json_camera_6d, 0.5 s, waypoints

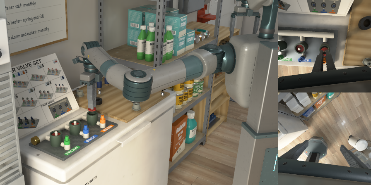R 580 -315 2125, -3 92 39, 97 -6 22, 128. L -212 56 1709, -3 92 39, 37 -35 86, 10. Base. Camera 1691, 4 -92 -40
{"right": {"position": [0.580, -0.315, 2.125], "rotation": [-0.226, -0.391, 0.892, 0.974, -0.058, 0.221], "gripper": 0.128}, "left": {"position": [-0.212, 0.056, 1.709], "rotation": [-0.928, -0.175, 0.328, 0.370, -0.353, 0.859], "gripper": 0.010}, "base": [0.000, 0.000, 0.000]}

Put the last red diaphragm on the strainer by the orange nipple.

{"right": {"position": [0.580, -0.315, 2.124], "rotation": [-0.226, -0.391, 0.892, 0.974, -0.057, 0.221], "gripper": 0.128}, "left": {"position": [-0.213, 0.079, 1.718], "rotation": [-0.929, -0.176, 0.327, 0.370, -0.355, 0.859], "gripper": 0.000}, "base": [0.000, 0.000, 0.000]}
